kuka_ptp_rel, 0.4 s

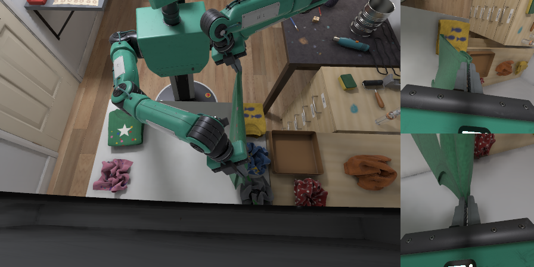R joints 106 -7 -66 40 -93 77 -128, 766 159 373, 37 50 -78, -5 85 53, 3. L joints 152 38 -107 119 128 -115 60, 375 230 374, 8 47 -88, 15 86 48, 3. Torso joints 479. Base. Camera 857 22 970, -37 4 -93, 14 99 -1

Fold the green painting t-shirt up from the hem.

R: PTP_REL {A1 -1.41, A2 1.75, A3 -0.45, A4 3.28, A5 -0.42, A6 -0.58, A7 1.19}
R: GRIP(1.3)
L: PTP_REL {A1 -0.79, A2 -0.68, A3 -0.08, A4 1.20, A5 0.04, A6 1.46, A7 1.56}
L: GRIP(1.1)
